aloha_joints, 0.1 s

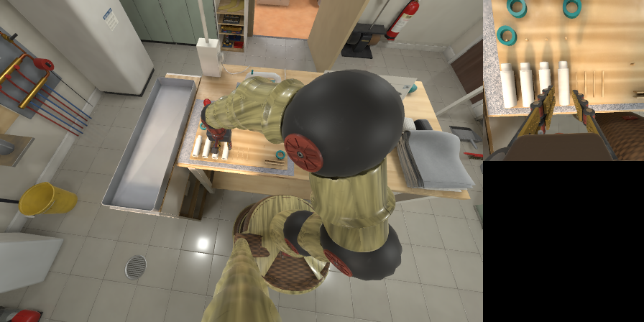R joints -43 -3 36 105 -9 37 53, 398 306 89, 12 -2 -99, -6 -100 1, 39. Torso joints 216. Base. Camera 33 200 796, 38 2 -92, 6 -100 0
[-0.745, -0.051, 0.629, 1.838, -0.153, 0.649, 0.918, 0.29, 0.216, 0.000, 0.000, 0.000]

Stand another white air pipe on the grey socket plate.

[-0.742, -0.050, 0.634, 1.841, -0.148, 0.633, 0.912, 0.29, 0.216, 0.000, 0.000, 0.000]
